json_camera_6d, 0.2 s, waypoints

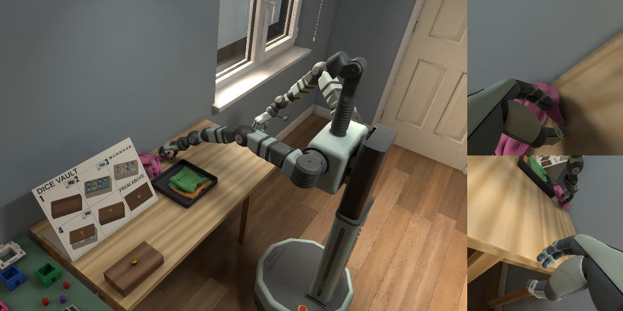R 134 -123 2045, -21 82 54, -89 7 -45, 29, tips 12 18 104, 20 60 105, 5 60 105, -8 34 56. L -323 3 1846, -33 71 62, 93 36 7, 37, tips 13 -15 104, 20 -64 105, 5 -64 105, -8 -34 55. Base. Camera 1194, 8 -78 -62
{"right": {"position": [0.134, -0.123, 2.045], "rotation": [0.407, 0.573, -0.711, -0.890, 0.072, -0.450], "gripper": 0.029, "thumb": [0.012, 0.018, 0.104], "index": [0.020, 0.060, 0.105], "middle": [0.005, 0.060, 0.105], "ring": [-0.008, 0.034, 0.056]}, "left": {"position": [-0.323, 0.003, 1.846], "rotation": [0.173, -0.600, 0.781, 0.929, 0.364, 0.073], "gripper": 0.037, "thumb": [0.013, -0.015, 0.104], "index": [0.020, -0.064, 0.105], "middle": [0.005, -0.064, 0.105], "ring": [-0.008, -0.034, 0.055]}, "base": [0.000, 0.000, 0.000]}

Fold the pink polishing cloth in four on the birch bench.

{"right": {"position": [0.134, -0.123, 2.045], "rotation": [0.407, 0.573, -0.711, -0.890, 0.072, -0.451], "gripper": 0.030, "thumb": [0.012, 0.017, 0.105], "index": [0.020, 0.060, 0.105], "middle": [0.005, 0.060, 0.105], "ring": [-0.008, 0.034, 0.055]}, "left": {"position": [-0.323, 0.007, 1.848], "rotation": [0.173, -0.597, 0.784, 0.931, 0.359, 0.068], "gripper": 0.037, "thumb": [0.013, -0.015, 0.104], "index": [0.020, -0.065, 0.105], "middle": [0.005, -0.064, 0.105], "ring": [-0.008, -0.034, 0.055]}, "base": [0.000, 0.000, 0.000]}
